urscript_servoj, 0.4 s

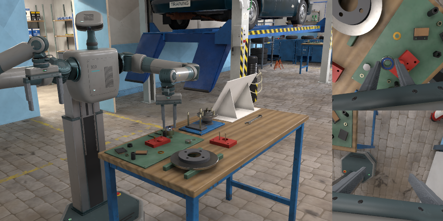R joints 47 89 -13 134 -66 114 -130, 325 -456 297, 0 0 -100, 0 -100 0, 128. L joints 82 23 -82 101 83 -95 32, 586 53 116, 1 0 -100, -71 -70 -1, 43. Torso joints 740. Base. Camera 1610 -1095 621, -65 71 -27, 75 67 -3
servoj([0.8164, 1.5511, -0.2326, 2.3438, -1.1492, 1.9835, -2.2690]) # right
rq_move(0) # right
servoj([1.4351, 0.4002, -1.4386, 1.7662, 1.4482, -1.6620, 0.5572]) # left
rq_move(170) # left
set_torso([0.740])
set_base([0.000, 0.000, 0.0000])

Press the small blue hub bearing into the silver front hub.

servoj([0.8173, 1.5496, -0.2313, 2.3426, -1.1492, 1.9874, -2.2686]) # right
servoj([1.4538, 0.7152, -1.4050, 1.9399, 1.5124, -1.6815, 0.4208]) # left
rq_move(187) # left
